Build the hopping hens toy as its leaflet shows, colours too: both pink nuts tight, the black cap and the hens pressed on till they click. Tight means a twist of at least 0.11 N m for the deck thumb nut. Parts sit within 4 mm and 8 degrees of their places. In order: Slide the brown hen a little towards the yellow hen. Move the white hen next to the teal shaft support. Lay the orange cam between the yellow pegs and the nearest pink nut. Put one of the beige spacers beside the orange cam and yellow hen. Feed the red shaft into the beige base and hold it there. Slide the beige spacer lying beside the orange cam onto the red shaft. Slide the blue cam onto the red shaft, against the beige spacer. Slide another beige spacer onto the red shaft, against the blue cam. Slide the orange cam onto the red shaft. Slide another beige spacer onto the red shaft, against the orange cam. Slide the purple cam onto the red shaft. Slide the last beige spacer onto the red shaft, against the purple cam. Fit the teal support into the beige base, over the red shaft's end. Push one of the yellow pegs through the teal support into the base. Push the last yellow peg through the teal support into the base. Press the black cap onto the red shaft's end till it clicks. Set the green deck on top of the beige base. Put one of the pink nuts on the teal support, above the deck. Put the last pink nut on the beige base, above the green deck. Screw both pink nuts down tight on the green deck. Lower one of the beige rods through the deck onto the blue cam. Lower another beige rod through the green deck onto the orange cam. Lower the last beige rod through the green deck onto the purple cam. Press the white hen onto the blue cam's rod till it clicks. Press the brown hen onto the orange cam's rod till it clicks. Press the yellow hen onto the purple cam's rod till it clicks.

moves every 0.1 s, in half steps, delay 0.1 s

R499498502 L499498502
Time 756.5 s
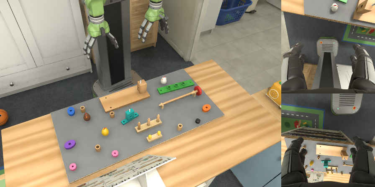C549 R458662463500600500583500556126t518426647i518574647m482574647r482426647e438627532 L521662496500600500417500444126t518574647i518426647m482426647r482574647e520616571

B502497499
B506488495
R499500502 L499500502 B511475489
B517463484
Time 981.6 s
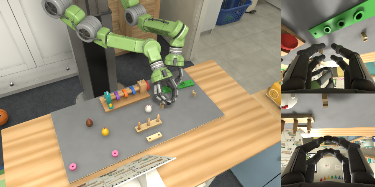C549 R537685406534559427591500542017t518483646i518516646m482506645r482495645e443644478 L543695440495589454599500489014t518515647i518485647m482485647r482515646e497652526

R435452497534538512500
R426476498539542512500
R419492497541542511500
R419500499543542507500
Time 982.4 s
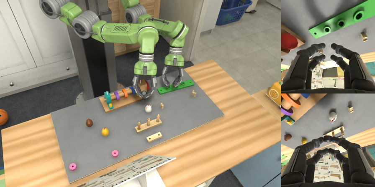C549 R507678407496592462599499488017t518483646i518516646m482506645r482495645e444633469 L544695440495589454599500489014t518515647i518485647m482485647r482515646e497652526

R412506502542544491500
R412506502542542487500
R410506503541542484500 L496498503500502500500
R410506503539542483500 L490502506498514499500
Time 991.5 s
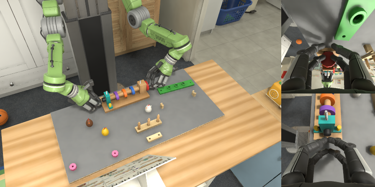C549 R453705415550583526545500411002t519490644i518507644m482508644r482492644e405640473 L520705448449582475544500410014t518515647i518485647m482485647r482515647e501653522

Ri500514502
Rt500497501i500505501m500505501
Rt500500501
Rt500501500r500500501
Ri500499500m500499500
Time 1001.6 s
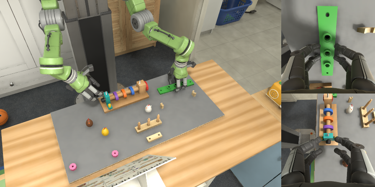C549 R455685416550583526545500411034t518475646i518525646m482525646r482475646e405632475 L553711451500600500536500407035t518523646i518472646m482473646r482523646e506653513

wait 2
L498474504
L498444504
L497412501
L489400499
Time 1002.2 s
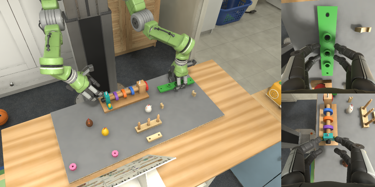C549 R456685416550583526545500411034t518475646i518525646m482525646r482475646e405632475 L553706452500600500536500407035t518523646i518472646m482473646r482523646e506652513

L467402491
L442416481502498501500
L417444474
L400470468501496503500
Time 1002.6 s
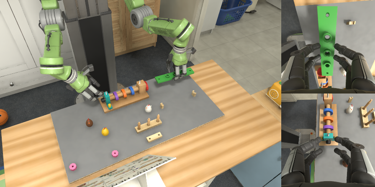C549 R456685416550583526545500411034t518475646i518525646m482525646r482475646e405632475 L547687450501600500536499407035t518523646i518472646m482473646r482523646e505646512

L390488465
L388492466499496502500
L388494466
L386496465499496502500
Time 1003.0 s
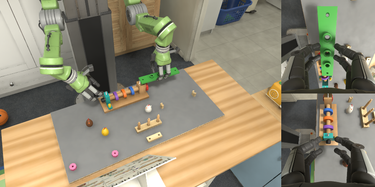C549 R455685416550583526545500411034t518475646i518525646m482525646r482475646e405632475 L525683443501600500539500408035t518523646i518472646m482473646r482523646e498643512

L388496466
L390496465499496502500
L394498467
L404500469499498502500
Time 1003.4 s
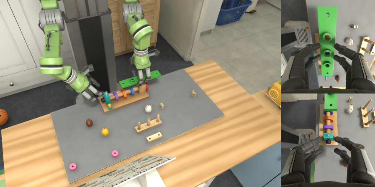C549 R455685416550583526545500411034t518475646i518525646m482525646r482475646e405632475 L502683435501600500541499409035t518523646i518472646m482473646r482523646e493641509

L426506478499498502500
L451512486
L476512495
L489504499
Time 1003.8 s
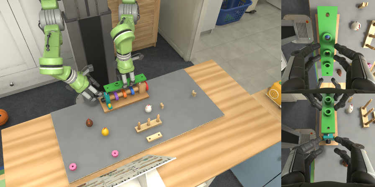C549 R455685416550583526545500411034t518475646i518525646m482525646r482475646e405632475 L486684430501600500542500409035t518523646i518472646m482473646r482523646e488640505

hold
hold
hold
hold
hold
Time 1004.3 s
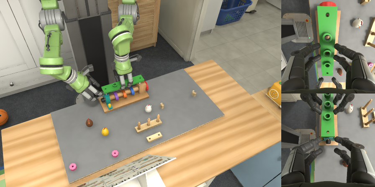C549 R455685416550583526545500411034t518475646i518525646m482525646r482475646e405632475 L485685430500600500542500409035t518523646i518472646m482473646r482523646e488640505

L504500502
hold
hold
hold
L499502502
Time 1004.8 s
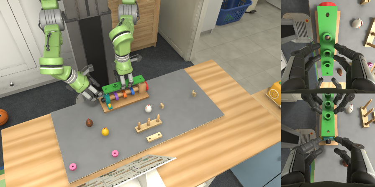C549 R455685416550583526545500411034t518475646i518525646m482525646r482475646e405632475 L485685430500600500542500409035t518523646i518472646m482473646r482523646e488640505

L497506501499500497500
L499510502
L499510502
L499514502
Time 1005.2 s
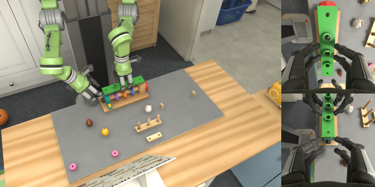C549 R455685416550583526545500411034t518475646i518525646m482525646r482475646e405632475 L485687430501600499542499409035t518523646i518472646m482473646r482523647e488641505

L500518504
L500520504
L501520503
L502512501
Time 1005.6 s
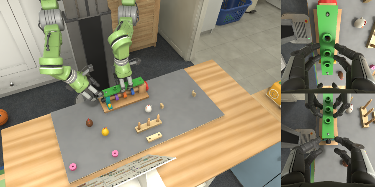C549 R455685416550583526545500411034t518475646i518525646m482525646r482475646e405632475 L485691430501600500542499409035t518523646i518472646m482473646r482523647e488642506

L501504503
hold
L501500503
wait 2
L501500503t500493498i500510498m500510498r500489497
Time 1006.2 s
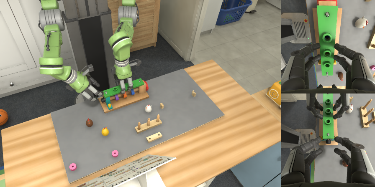C549 R455685416550583526545500411034t518475646i518525646m482525646r482475646e405632475 L485692430501600499542499409035t518523646i518472646m482473646r482523647e488643506

Lt500501500i500501500m500501500r500499500
Li500499500m500499500r500501500
Lt500501500i500499500m500499500r500501500
Lt500502500i500498500m500498500r500502500
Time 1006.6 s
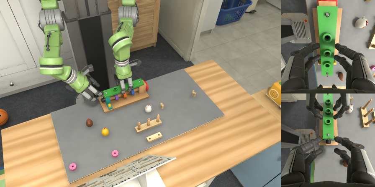C549 R455685416550583526545500411034t518475646i518525646m482525646r482475646e405632475 L485692430501600499542499409038t518525646i518470647m482471646r482525647e488643506

Lt500502500i500498500m500498500r500502500
Lt500509500i500493500m500493500r500509500
Li500494500m500494500
Li500497500m500497500r500506500
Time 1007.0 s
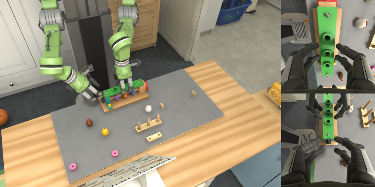C549 R455685416550583526545500411034t518475646i518525646m482525646r482475646e405632475 L485692430501600499542499409048t518530646i518466647m482467646r482530647e488643506

Li500501500
Lm500501500
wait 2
R495504473493490510500t500498500i500502500m500502500r500498500 L501480503
R487510443488480521500 L506462501
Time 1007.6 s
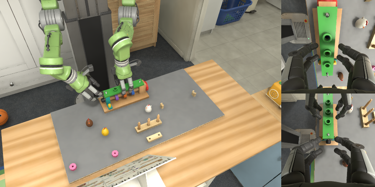C549 R455685416550583526545500411034t518475646i518525646m482525646r482475646e405632475 L485692430501600499542499409052t518534646i518466647m482466646r482534647e488643506

R484514413482472529500 L531448495
R482518398475468533500r500499500 L561446489
R481516391470466534500 L585446485
R481516391467466535500 L596448484
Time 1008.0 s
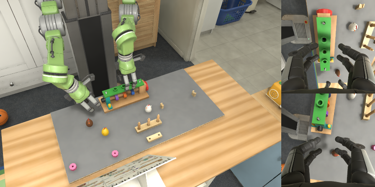C549 R452689400530593523561500420038t518473646i518527646m482527646r482473646e410631459 L491683428501600499542499409052t518534646i518466647m482466646r482534647e490639504

R480518393465464532500 L600448486
R480518395463464531500 L599450488
R478520394459464529500 L597450487500498500500e541450466
R480520393457462526500e514512485 L598452485e544444464
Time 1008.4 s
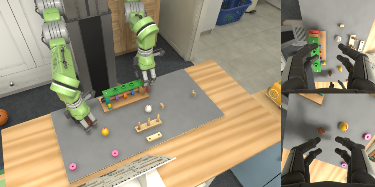C549 R447694376504600506579501438038t518473646i518527646m482527646r482473646e418630445 L511672425500600499542499409052t518534646i518466647m482466646r482534647e497632498

R478522394454462522500 L596454484500500500500
R478524394455462520500e504514497 L589464485e544460464
R478526398454464518500e503508495 L567486490e533476474
R479528410455466514500 L544506497
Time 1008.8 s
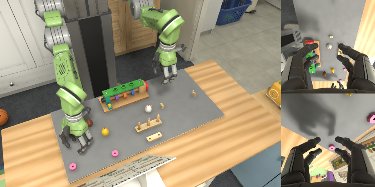C549 R442698353490597477592500461038t518473646i518527646m482527646r482473646e420632440 L531664421499600500542500409052t518534646i518466647m482466646r482534647e506622491

R481526433465474508500 L520510501
R487524458476484504500
R494516480486492502500
R496508494493496501500
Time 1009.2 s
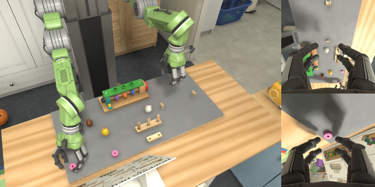C549 R439704337490588454598500479038t518473646i518527646m482527646r482473646e419634438 L537665420500600500542500409052t518534646i518466647m482466646r482534647e509622489

hold
hold
hold
R499508502498498499500
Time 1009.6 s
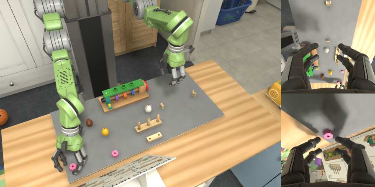C549 R438705336490587451598500481038t518473646i518527646m482527646r482473646e419635438 L537665420500600499542500409052t518534646i518466647m482466646r482534647e508622489

R499518502
R498520504500498500500
R501512503
R500508504
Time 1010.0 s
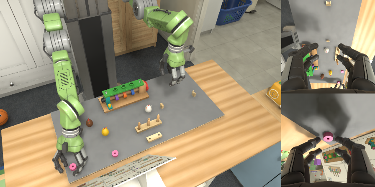C549 R438708336491586451598500482038t518473646i518527646m482527646r482473646e419635438 L537665420500600499542499409052t518534646i518466647m482466646r482534647e508622489

hold
Ri500501501
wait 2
Rt500505500i500496500m500495500r500505500
Rt500509500
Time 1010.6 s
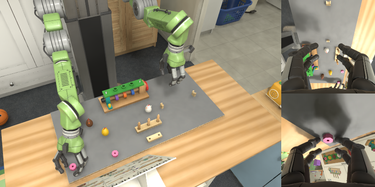C549 R439709336491586451598500482037t518473646i518526646m482527646r482473646e419635438 L537665420500600499542499409052t518534646i518466647m482466646r482534647e508622489

Rt500504500i500496500m500495500r500505500
Rt500504500i500495500m500495500r500505500
Rt500503500m500495500r500505500
Ri500495500
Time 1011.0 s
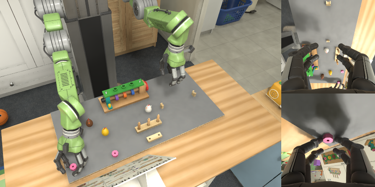C549 R439709336492586451598499482028t518480646i518524647m482520646r482480646e419635438 L537665420500600499542499409052t518534646i518466647m482466646r482534647e508622489

Ri500495500m500498500r500502500
Ri500494500
Rt500503499i500493498m500495498r500505498
Rt500509497i500485495m500487495r500513495
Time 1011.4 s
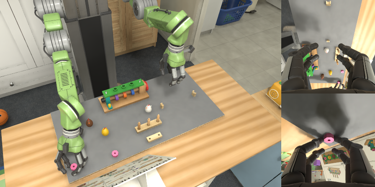C549 R439709336492586450598499482025t518482646i518523647m482518646r482482646e419635438 L537665420500600499542499409052t518534646i518466647m482466646r482534647e508622489

Rt500513495i500479492m500481492r500519492
Rt500511496i500483494m500487495r500513495
Rt500509497i500486495m500496499r500504499
R499492515499504502500t500505499i500491498m500502502r500498502
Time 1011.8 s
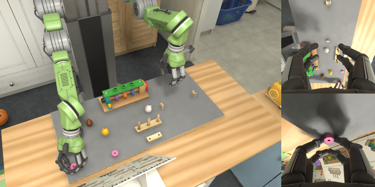C549 R439709336492587451598499482021t518484646i518521646m482506642r482494642e419635438 L537665420500600499542499409052t518534646i518466647m482466646r482534647e508622489

R505476536499510502500t500503499i500493498m500504502r500496502
R515460561500518500500t500503499i500495499m500505502r500495502
R524458585500526500500t500502499i500496499m500505502r500495502
R528460600500532500500i500497499m500504501r500496501 L500498504500500500500
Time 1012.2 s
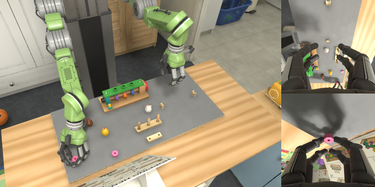C549 R440704344487586452596499473022t518483646i518521646m482510644r482490644e419638444 L537665420500600500542500409052t518534646i518466647m482466646r482534647e508622489

R529464605500534500500i500498499m500503501r500497501
R530464603500536500500t500502500i500498500m500503501r500497501
R530466603500536500500i500498500
R528466602500534500500
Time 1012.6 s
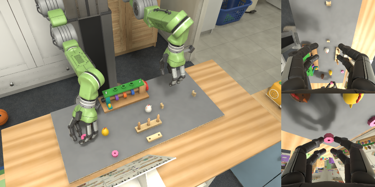C549 R446696366476586455587499451024t518483647i518522647m482514646r482486646e420642458 L537665420500600500542500409052t518534646i518466647m482466646r482534647e508622489

R528466604502534501500t500501499
R529466605502534501500
R529466605502534501500m500501500r500499500
R529466605502534501500i500498499
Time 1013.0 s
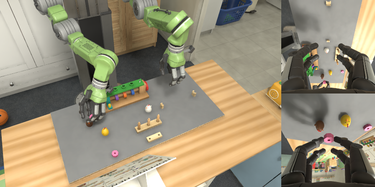C549 R452690387467586461573498432024t518483646i518522647m482515646r482485646e421641468 L537665420500600500542500409052t518534646i518466647m482466646r482534647e508622489

R529466605501536503500
R529468601502534501500t500504499i500495499m500497499r500503499
R527472595502532501500t500506498i500492498m500494498r500506498
R523482582502528501500t500507498i500491498m500493498r500507498
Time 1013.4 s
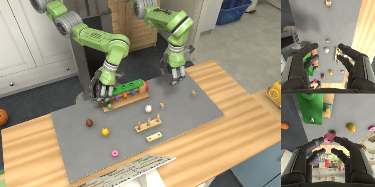C549 R458683408459586470556498417023t518483646i518522647m482514646r482486646e423637474 L537665420500600500542500409052t518534646i518466647m482466646r482534647e509622489

R515496561502520501500t500505499i500492498m500496499r500504499e512492508 Le501498498
R509502537502514501500t500504499i500494498m500500501r500500501e510498503
R505504518t500503499i500495499m500503501r500497501e507494499
R501500507t500502499i500497499m500504501r500496501e504488497
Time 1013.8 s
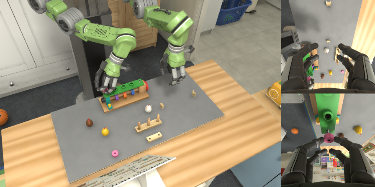C549 R461682419455586476545498411022t518483647i518522647m482510645r482490645e425634477 L537665420500600500543500409052t518534646i518466647m482466646r482534647e508621489

Re501496498
Rt500502499i500498499m500503500
Rt500501500m500502501r500498501
hold
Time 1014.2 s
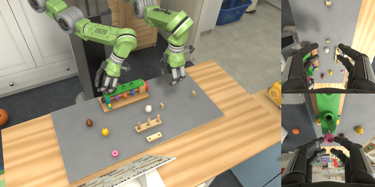C549 R461682420454586476544499410023t518483646i518522647m482514645r482486646e425632477 L537665420500600500542500409052t518534646i518466647m482466646r482534647e508621489

R499500502
R502506501499500502500i500498500r500499500
R501508503
R499508502m500501500
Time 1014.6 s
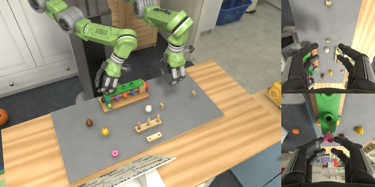C549 R462683420454585476544499410024t518483647i518522647m482515646r482485646e425632476 L537665420500600500542500409052t518534646i518466647m482466646r482534647e508621489

R499508502
R499508502
R499508502
R499506502500500500500
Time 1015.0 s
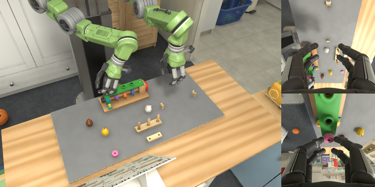C549 R462685420454585476544499410024t518483647i518522647m482516646r482485646e426633476 L537665420500600500542500409052t518534646i518466647m482466646r482534647e508621489

R497504501
R497502501
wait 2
Rt500501500i500499500
Rt500499500i500499500
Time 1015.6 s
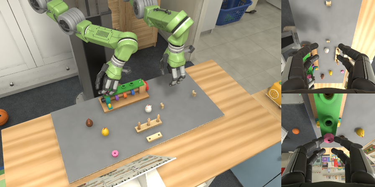C549 R462686420453585476544499410025t518482647i518523647m482516646r482485646e426634476 L537665420500600500542500409052t518534646i518466647m482466646r482534647e508621489

R499500502i500501500m500501500r500499500
Rt500498500i500502500m500502500r500498500
Rt500498500i500503500m500503500r500497500
Rt500496500i500504500m500505500r500495500
Rt500492500i500507500m500509500r500490500
Ri500504499m500508500
Ri500501499
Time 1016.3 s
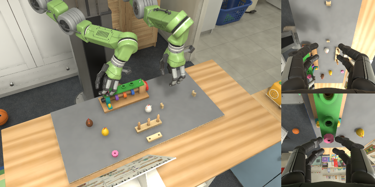C549 R462686420453585476544499410034t518477647i518527647m482521647r482479646e426634476 L537665420500600500542500409052t518534646i518466647m482466646r482534647e508621489

Ri500498499
Ri500498500
hold
hold
R497480501 L519496520
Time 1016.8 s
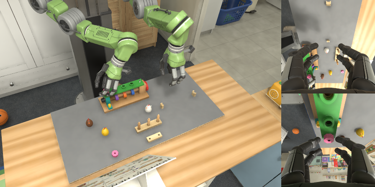C549 R462686420453585476544499410039t518473647i518527646m482527647r482473646e426634476 L537665420500600500542500409052t518534646i518466647m482466646r482534647e508621489

R499462497500498500500 L540494541
R507456472500486500500 L561492563
R513462440500474500500e516492476 L573492575
R519476414500462500500 L582492579
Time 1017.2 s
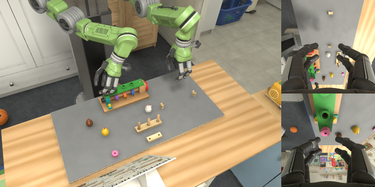C549 R463680416455585473550499413038t518473647i518527646m482527647r482473646e426632476 L547664429500600499542499409052t518534646i518466647m482466646r482534647e511622494

R522490399500456500500 L583492577e526492533
R524498394501452498500e511518477 L581492577e527486531
R522498393501452498500e515508459 L578490577503500499500e516488517
R522496393499452497500 L577488579
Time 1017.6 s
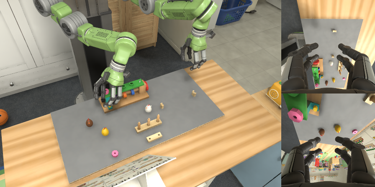C549 R468678394465586462574500433038t518473647i518527646m482527647r482473646e430634468 L564662445500600499542500409052t518534646i518466647m482466646r482534647e516621502

R524498394499450497500 L577490579
R526496395499450497500 L576494577
R524500394498450499500 L569504569
R524510394498452499500 L551516551
